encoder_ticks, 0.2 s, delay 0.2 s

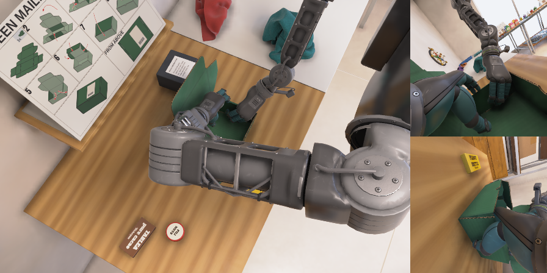R joints 55 35 -125 92 -49 -26 65, 398 -80 20, 61 2 -79, -2 100 1, 4, tips 16 38 123, 19 56 124, 5 57 123, -12 57 121. L joints 76 12 -142 74 44 26 30, 433 -32 82, -1 -31 -95, 0 95 -31, 75, tips 15 -2 124, 23 -92 126, 6 -92 125, -10 -40 66. Torso joints 552. Base. Camera 161 483 1138, 23 -36 -91, -88 -47 -4
2677,2448,627,3097,1494,1750,2791,4,16,38,123,19,56,124,5,57,123,-12,57,121,2916,2189,436,2887,2549,2341,2392,75,15,-2,124,23,-92,126,6,-92,125,-10,-40,66,552,0,0,2048

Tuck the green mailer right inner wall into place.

2660,2447,634,3086,1463,1741,2802,0,19,65,110,20,42,118,5,52,120,-11,53,120,2890,2196,461,2868,2498,2337,2418,75,15,-2,125,23,-92,126,6,-92,125,-10,-40,66,551,0,0,2048
